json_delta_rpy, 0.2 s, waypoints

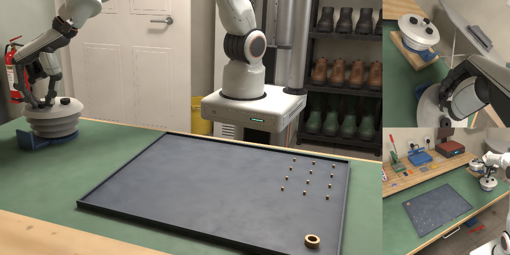R 673 -326 942, 1 1 -100, 52 -86 0, 13, tips 18 45 175, 34 79 177, 8 80 177, -14 59 81, -31 59 73. Base. Camera 1359 527 1263, -81 -46 -36, -50 87 0

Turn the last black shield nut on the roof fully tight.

{"arm": {"position": {"x": 0.0, "y": -0.5, "z": -0.5}, "rotation": {"roll": 0.1, "pitch": 0.2, "yaw": -13.8}, "grip": 0.01, "thumb": {"thumb_x": 7.1, "thumb_y": 20.6, "thumb_z": -6.1}, "index": {"index_x": -2.2, "index_y": -9.6, "index_z": -3.6}, "middle": {"middle_x": 0.8, "middle_y": -11.5, "middle_z": -4.9}, "ring": {"ring_x": -0.9, "ring_y": 3.1, "ring_z": -2.6}, "little": {"little_x": 0.6, "little_y": -0.1, "little_z": -0.2}}, "base": {"forward": -0.4, "left": -0.2, "turn_left": 0.0}}
